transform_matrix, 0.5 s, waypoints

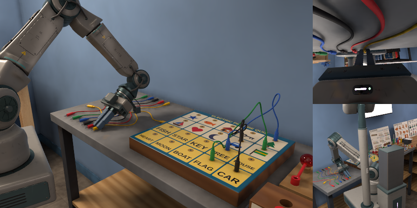R 363 73 837, -80 -19 -57, 23 -97 -1, 9. Base. Camera 96 -759 1222, 48 81 -34, 86 -51 0
matrix: 0.554 0.232 -0.800 0.363 0.140 -0.973 -0.186 0.073 -0.821 -0.009 -0.571 0.837; gripper: 0.009
base: 0.000 0.000 0.000

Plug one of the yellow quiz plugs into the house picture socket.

matrix: 0.684 0.351 -0.639 0.377 0.262 -0.936 -0.235 0.077 -0.681 -0.007 -0.732 0.907; gripper: 0.000
base: 0.000 0.000 0.001
